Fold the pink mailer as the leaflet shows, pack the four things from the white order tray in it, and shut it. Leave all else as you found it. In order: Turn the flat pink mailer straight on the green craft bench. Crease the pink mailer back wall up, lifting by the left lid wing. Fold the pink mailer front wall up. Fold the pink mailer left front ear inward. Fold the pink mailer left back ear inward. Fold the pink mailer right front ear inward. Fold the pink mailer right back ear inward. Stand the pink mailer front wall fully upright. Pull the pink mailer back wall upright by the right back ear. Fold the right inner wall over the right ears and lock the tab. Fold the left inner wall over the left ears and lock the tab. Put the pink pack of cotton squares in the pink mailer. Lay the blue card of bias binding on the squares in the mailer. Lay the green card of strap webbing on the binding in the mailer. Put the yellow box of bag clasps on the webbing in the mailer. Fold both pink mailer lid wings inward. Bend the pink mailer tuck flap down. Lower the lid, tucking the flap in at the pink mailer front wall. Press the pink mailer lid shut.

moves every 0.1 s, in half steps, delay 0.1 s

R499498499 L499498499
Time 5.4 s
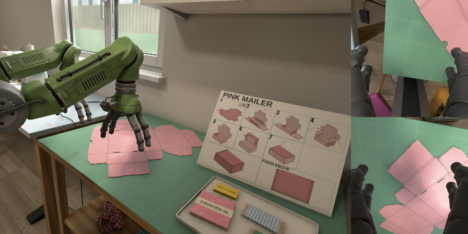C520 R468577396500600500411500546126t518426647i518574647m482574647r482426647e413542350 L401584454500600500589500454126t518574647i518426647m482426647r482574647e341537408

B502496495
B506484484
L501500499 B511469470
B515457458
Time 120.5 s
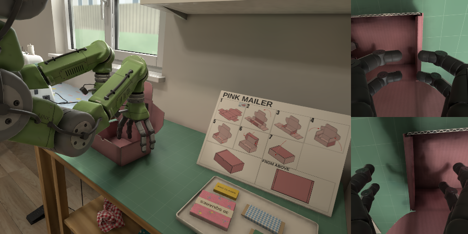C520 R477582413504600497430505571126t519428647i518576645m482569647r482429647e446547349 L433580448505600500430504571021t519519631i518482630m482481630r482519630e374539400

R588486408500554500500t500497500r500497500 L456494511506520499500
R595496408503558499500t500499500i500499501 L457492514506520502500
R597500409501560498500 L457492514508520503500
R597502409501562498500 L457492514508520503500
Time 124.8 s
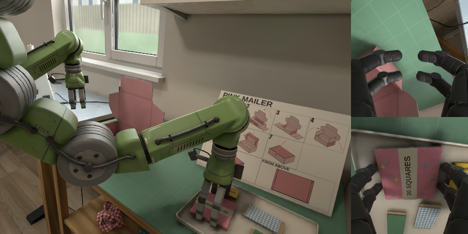C520 R536604360500600500548500588104t519440647i518560647m482560647r482440647e464557335 L407576456504599510464492593021t519519631i518482630m482481630r482519630e363544393

Rt500500499i500501499m500502499r500499499
Rr500501500
Rm500499500
hold
R497498501
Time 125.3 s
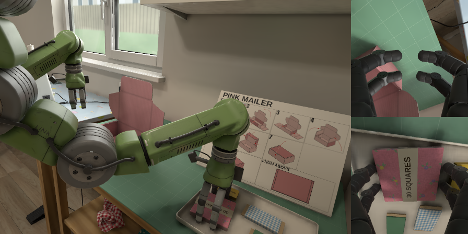C520 R536604360500600500548500588105t519440646i518561646m482561647r482439647e464557335 L407576456504599510464492593021t519519631i518482630m482481630r482519630e363544393

hold
hold
R498498499
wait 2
Rt500504500i500494500m500495500r500505500
hold
Rt500504500i500494500m500495500r500505500
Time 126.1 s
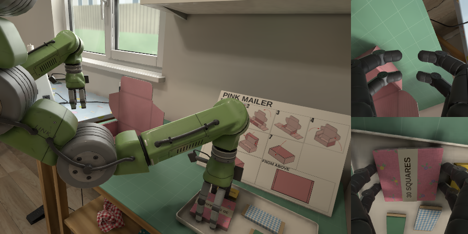C520 R536604360500600500548500588098t519443646i518556646m482557646r482443646e464557335 L407576456504599510464492593021t519519631i518482630m482481630r482519630e363544393

Rt500498500i500498500m500495500r500501500
Rt500503501i500491501m500492501r500508501
Rt500510501i500483501m500485501r500517501
Rt500516501i500476500m500477500r500525500
hold
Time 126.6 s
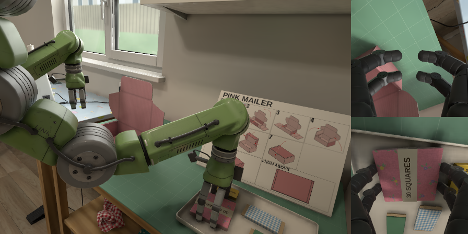C520 R536604360500600500548500588094t519444647i518553647m482554647r482444647e464557335 L407576456504599510464492593021t519519631i518482630m482481630r482519630e363544393

R498492499
R498480499
R491458506500494500500
R475430519500482500500
R456426535500466500500
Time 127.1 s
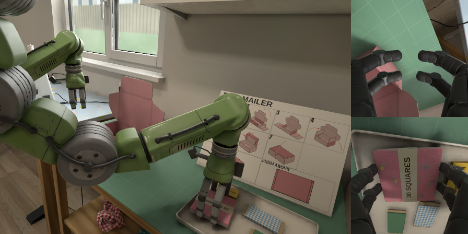C520 R534596361501600500543500590093t519444647i518553647m482554647r482444647e463554336 L407576456504599510464492593021t519519631i518482630m482481630r482519630e363544393

R439450553500452500500
R428472562500444500500e459480506
R424482564500440500500
R424484564500440500500
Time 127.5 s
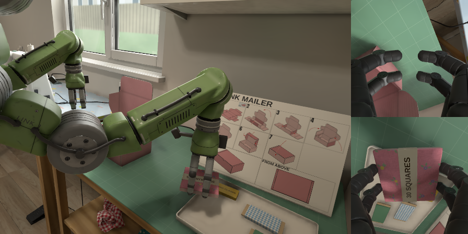C520 R522588372502600500511500599093t519444647i518553647m482554647r482444647e455549337 L407575456503599510464492593021t519519631i518482630m482481630r482519630e363543393

R424486564500440500500
R424482564501440498500
R424482564503440499500
R424482564502440501500
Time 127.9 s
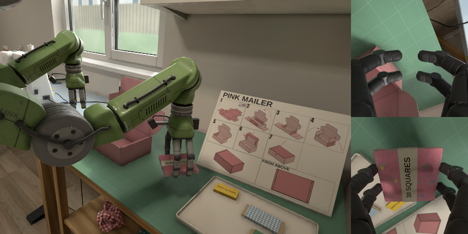C520 R504585388503600501462500592093t519444647i518553647m482554647r482444647e449547337 L407576456504599510464492593021t519519631i518482630m482481630r482519630e363543393

R424484564500440500500
R422484568500444500500
R417486571502450501500
R413490576502464501500
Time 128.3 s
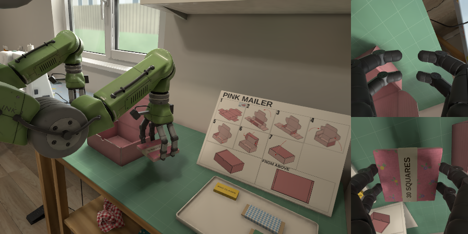C520 R489582400503600501431501572093t519444647i518553647m482554647r482444647e446545340 L407576456504599510464492593021t519519631i518482630m482481630r482519630e363543393

R411492580502480501500
R413496581
R412498582
R413502581
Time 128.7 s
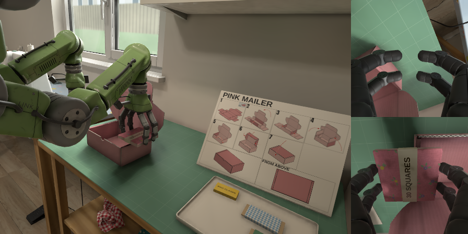C520 R468581420503600501422501562093t519444647i518553647m482554647r482444647e444545350 L407576456504599510464492593021t519519631i518482630m482481630r482519630e363543393

R414510579
R429536565
R456576540
R481598516
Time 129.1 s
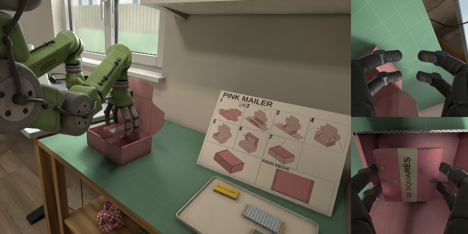C520 R454587433503600501422501562093t519444647i518553647m482554647r482444647e441549360 L407576457504599510464492593021t519519631i518482630m482481630r482519630e363543393

R496598502
R501570498
R502534497
hold
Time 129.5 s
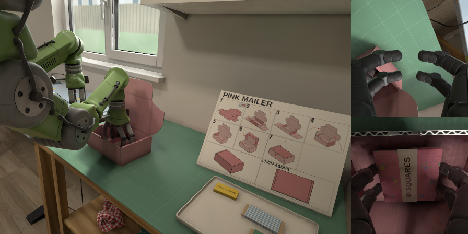C520 R453604434502600502422501562093t519444647i518553647m482554647r482444647e441556358 L407576456504599510464492593021t519519631i518482630m482481630r482519630e363543393

hold
R501500498501500498500
hold
hold
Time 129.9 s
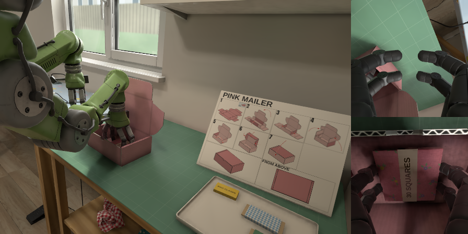C520 R453604434502600502422500562093t519444647i518553646m482554647r482444647e441556358 L407576456504599510464492593021t519519631i518482630m482481630r482519630e363543393

Rt500507501i500489501m500489501r500512501
Rt500499500i500500501m500500501r500500501
Ri500501500m500501500r500499500
Rt500499500i500501500m500501500r500499500
Rt500499500i500501500m500501500r500499500
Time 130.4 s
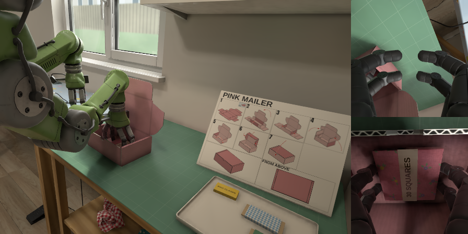C520 R453604434502600502422500562099t519441647i518556647m482557647r482441647e441556358 L407576456504599510464492593021t519519631i518482630m482481630r482519630e363543393

Rt500498500i500502500m500502500r500498500
Rt500495500i500507500m500506500r500494500
Rt500496500i500508500r500496500
Rt500498500i500507500r500498500
Ri500504500
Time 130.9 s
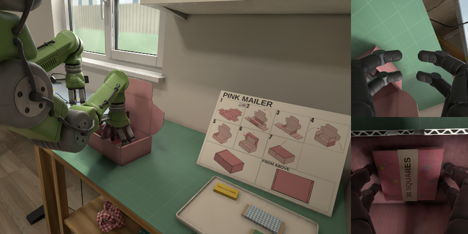C520 R453604434502600502422500562110t519437647i518563647m482562647r482437647e441556357 L407576456504599510464492593021t519519631i518482630m482481630r482519630e363543393

hold
Ri500498500
hold
R499498497
R499496497
R499490497i500499500
R501462498
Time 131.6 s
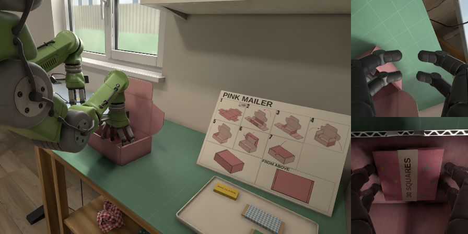C520 R453604434503600502422500562110t519437647i518563647m482562647r482437647e441556357 L407576456504599510464492593021t519519631i518482630m482481630r482519630e363543393

R500416500
R514392487
R535400463
R561432440
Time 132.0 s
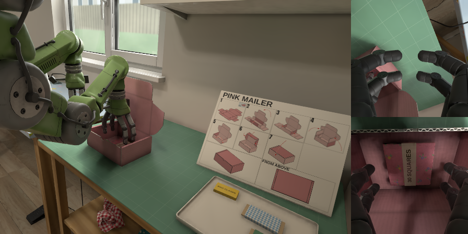C520 R455587432503600503422500562109t519437647i518562647m482562647r482437647e442549357 L407576457504599510464492593021t519519631i518482630m482481630r482519630e363543393

R581468422
R592492413
R596500410
R596500413497508501500
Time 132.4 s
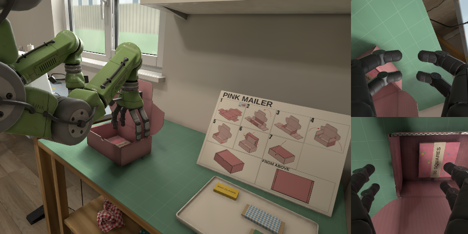C520 R475581414502600504422499562109t519437647i518562647m482562647r482437647e445547346 L407576456504599510464492593021t519519631i518482630m482481630r482519630e363543393

R601500417497522501500
R602502427498540499500
R599504442498558499500
R597504450497568501500
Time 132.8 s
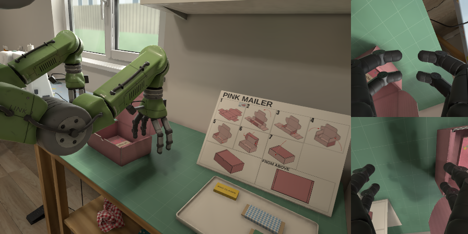C520 R496581399502600503441499581109t519437647i518562647m482562647r482437647e449547342 L407576456504599510464492593021t519519631i518482630m482481630r482519630e363543393

R598504449497570501500
R600506443498564499500
R604506433498558499500
R606506427500554500500
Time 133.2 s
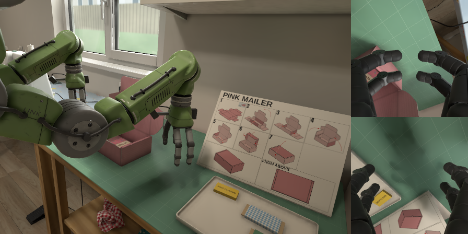C520 R514583389501600501480499598109t519437647i518562647m482562647r482437647e459548343 L407576456504599510464492593021t519519631i518482630m482481630r482519630e363543393

R607506426500552500500
R607506426499550497500
R606506427499548497500
R606506427498548499500
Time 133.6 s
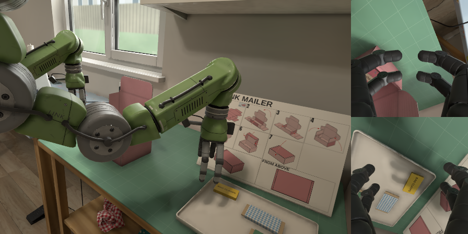C520 R537584374500600501517499598109t519437647i518562647m482562647r482437647e473548342 L407576456504599510464492593021t519519631i518482630m482481630r482519630e363543393

R606506427498550499500
R603506428499548497500
R600506428499546497500
R576502446501536498500
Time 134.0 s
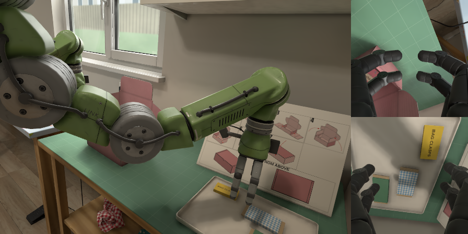C520 R560586359499600500550501586109t519437647i518562647m482562647r482437647e490544339 L407576456504599510464492593021t519519631i518482630m482481630r482519630e363543393

R535498473499518497500
R507498493
hold
R496496502501500498500
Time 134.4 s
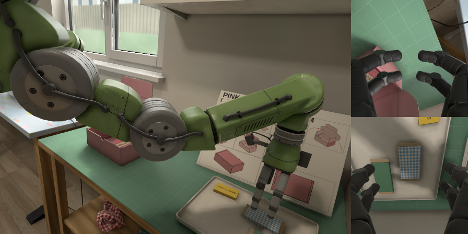C520 R567587354500600499561501580109t519437647i518562647m482562647r482437647e494542338 L407576456504599510464492593021t519519631i518482630m482481630r482519630e363543392

R497498501
hold
R498502499t500506500i500495500m500495500r500505500e503512502
R497510501t500511500i500489500m500490500r500510500e502514501
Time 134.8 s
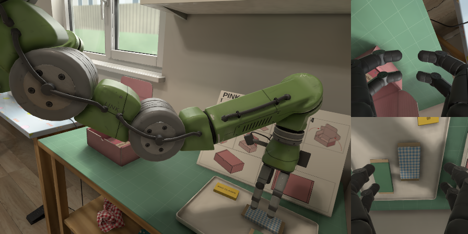C520 R568587354500600500561500580106t519439647i518561647m482561647r482439647e494543338 L407576456504599510464492593021t519519631i518482630m482481630r482519630e363544393

R497516501t500511500i500488500m500489500r500511500e499508502
R499514502t500507500i500488500m500489500r500511500
R497518501t500505500i500488500m500489500r500511500
R497518501t500504500i500489500m500489500r500511500
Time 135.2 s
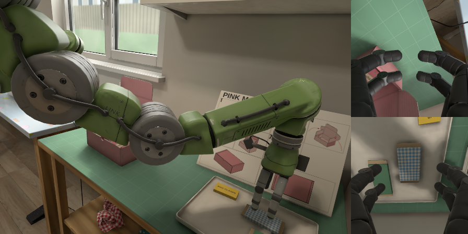C520 R567590354500600500561500580082t519450647i518548647m482549647r482451647e494544338 L407576456504599510464492593021t519519631i518482630m482481630r482519630e363544393

R498518499t500506500i500495500m500496500r500505500
R500516500t500507500i500496500m500495500r500505500
R497516501t500498500i500499500m500499500r500501500
R497516501t500502500i500491499m500490499r500510499
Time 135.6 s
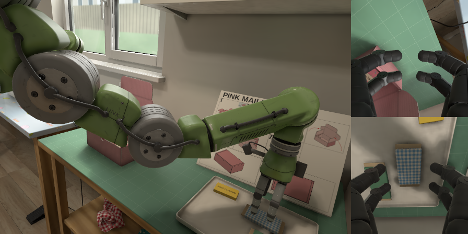C520 R568595354500600500561500580067t519456647i518539647m482541647r482459647e493545338 L407576456504599510464492593021t519519631i518482630m482481630r482519630e363544393

R497516501i500499500m500498500r500502500
R497518501t500505500
R497518501t500501500i500501500m500501500r500499500
R498514499t500503500i500502500m500501500r500499500
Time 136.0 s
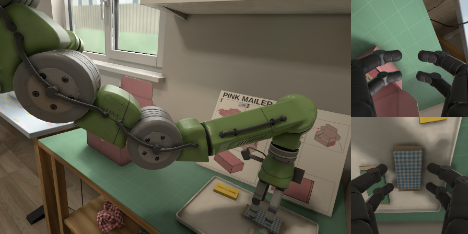C520 R568599354500600500561500580063t519459647i518537647m482538647r482462647e493547338 L407576456504599510464492593021t519519631i518482630m482481630r482519630e363544393

R498512499r500499500
R498512499
R497510501
R497508501
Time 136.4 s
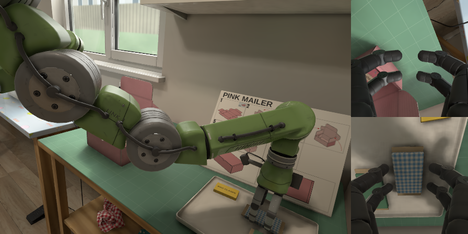C520 R568602354500600500561500580062t519461647i518538647m482538647r482462647e493547338 L407576456504599510464492593021t519519631i518482630m482481630r482519630e363544393

R496508499
R498508499
R498506499
hold
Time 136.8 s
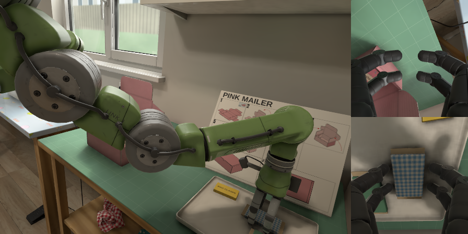C520 R568604354500600500561500580062t519461647i518539646m482538647r482462647e492548338 L407576456504599510464492593021t519519631i518482630m482481630r482519630e363544393

R496500499500498500500m500501500
hold
Rm500501500
Rt500506500i500494500m500494500r500506500
Rt500511500i500489500m500489500r500511500
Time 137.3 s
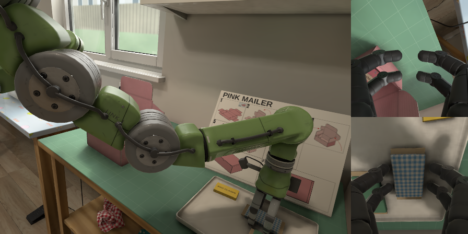C520 R568604354500600500560500580061t519461647i518539646m482538647r482462647e492548338 L407576456504599510464492593021t519519631i518482630m482481630r482519630e363544393

Rt500503499i500494499m500494499r500506499
Rt500508498i500487497m500487497r500514497
Rt500513497i500480495m500480495r500520495
Rt500514497r500521495
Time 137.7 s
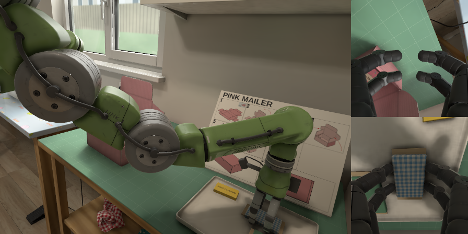C520 R568604354500600500560500580047t519468646i518531646m482531646r482468646e492548338 L407576456504599510464492593021t519519631i518482630m482481630r482519630e363544393

R500492500
R500482500
R488456506501496498500i500481496
R468428519500488500500
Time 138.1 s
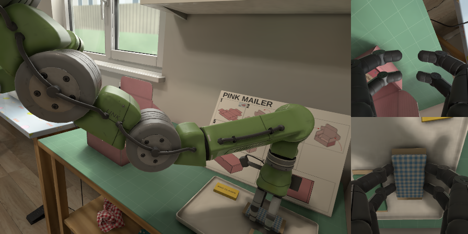C520 R567600354500600500559500581047t519469646i518531646m482531646r482468646e492548338 L408576456504599510464492593021t519519631i518482630m482481630r482519630e363544393

R441426537498476499500
R415448556498462499500
R397472568500454500500
R394482570499452502500
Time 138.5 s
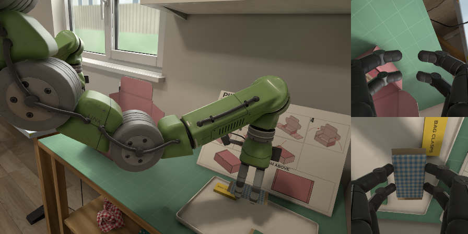C520 R551589365502600500538499593047t519469646i518531646m482531646r482468646e481551341 L407576456504599510464492593021t519519631i518482630m482481630r482519630e363544393

R392484569499452502500
R392482569501452503500
R392482569501452503500
R394482570500452500500
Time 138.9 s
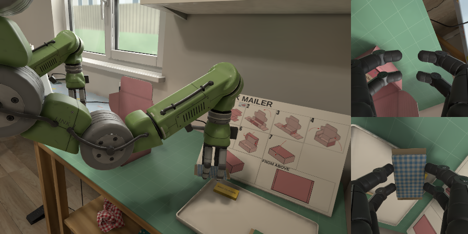C520 R529585380502600501503499600047t519469646i518531646m482531646r482468646e466552343 L407576456503599510464492593021t519519631i518482630m482481630r482519630e363544393

R393484567500448500500
R391486566499444502500
R397488558499442502500
R405490549502440501500
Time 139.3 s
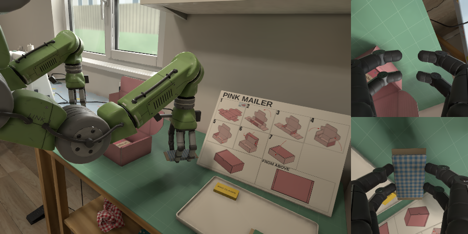C520 R507582394503600501465501594047t519469646i518531646m482531646r482468646e454550343 L407576456504599510464492593021t519519631i518482630m482481630r482519630e363544393

R409494544502438501500
R409496544500436500500
R406496552500446500500
R402496564502462501500
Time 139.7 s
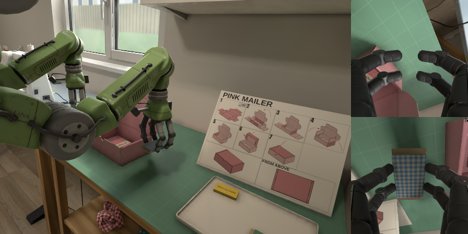C520 R485581406503600502426501567047t519469646i518531646m482531646r482468646e447549343 L407576456504599510464492593021t519519631i518482630m482481630r482519630e363544393

R402498576501478503500
R406500583
R405500588
R407500586502500501500
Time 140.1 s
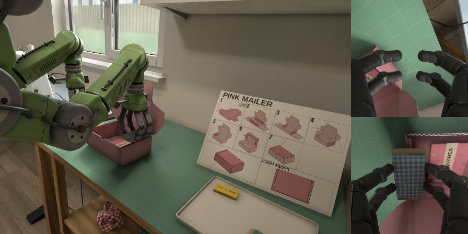C520 R465581424503600502422501562047t519469646i518531646m482531646r482468646e445549352 L407576457504599510464492593021t519519631i518482630m482481630r482519630e364544393

R419520575
R439558557
R462586534
R484592513
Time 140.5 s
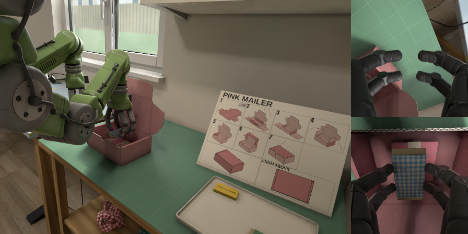C520 R453595434503600501422501562047t519469646i518531646m482531646r482469646e442556361 L407576457504599510464492593021t519519631i518482630m482481630r482519630e363544393

R497570501
R501534496
hold
hold
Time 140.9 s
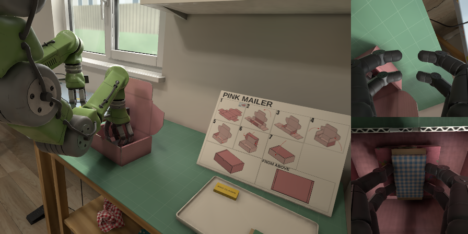C520 R453601434502600502422500562047t519469646i518531646m482531646r482468646e441560360 L407576456504599510464492593021t519519631i518482630m482481630r482519630e363544393

R501502498
Rt500506499i500490498m500490498r500510498
Rt500501500i500500501m500499500r500501500
Rt500499500i500501500m500501500r500499500
Rt500499500i500502500m500502500r500499500
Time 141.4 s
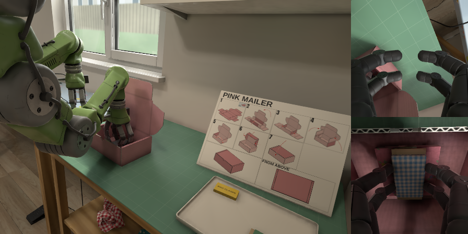C520 R453601435502600503422500562049t519467646i518532646m482532646r482467646e441560360 L407576456504599510464492593021t519519631i518482630m482481630r482519630e363544393

Rt500498500i500502500m500502500r500499500
Rt500498500i500503500m500502500r500498500
Rt500495500i500507501m500505500r500495500
Rt500494500i500508501r500496500
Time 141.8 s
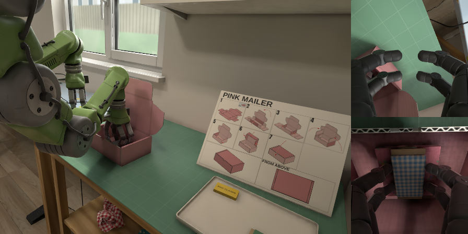C520 R453601435502600503422500562053t519464646i518534646m482535646r482464646e441560359 L407576456504599510464492593021t519519631i518482630m482481630r482519630e363544393

Ri500508501
Rt500499500i500508501
Rt500501500
hold
hold
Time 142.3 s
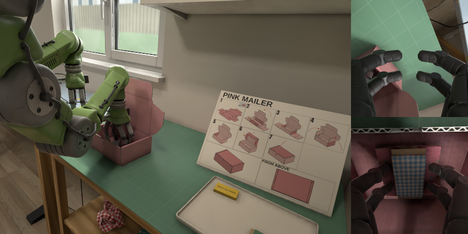C520 R453601435502600503422500562063t519461646i518540646m482538646r482462646e441560359 L407576456504599510464492593021t519519631i518482630m482481630r482519630e363544393

Ri500505500
R501498498
R501494498
R501462498i500500501
R501414496i500497500
R519398479i500496500
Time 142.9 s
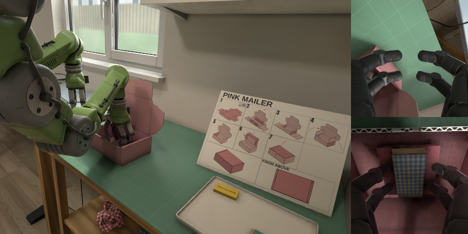C520 R453593434502600503422500562065t519461646i518542647m482538646r482462646e442557361 L407576457504599510464492593021t519519631i518482630m482481630r482519630e363544393

R550418452
R575452426i500498500
R590478412
R595494408
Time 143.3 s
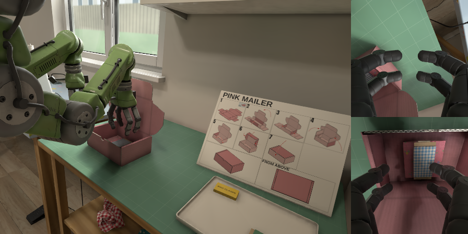C520 R467581421502600503422499562062t519461646i518539647m482538646r482462646e445549351 L407576456504599510464492593021t519519631i518482630m482481630r482519630e363544393

R597500409498502499500
R597502409498510499500
R597502409498522499500
R597504409498536499500
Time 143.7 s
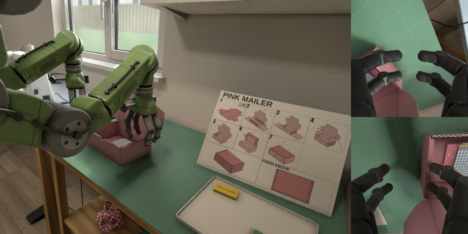C520 R485581404502600504425499566062t519461646i518539647m482538646r482462646e447549341 L407576456504599510464492593021t519519631i518482630m482481630r482519630e363544393

R597506409497546501500
R597506409497554501500
R597506409497556501500
R597508409498556499500
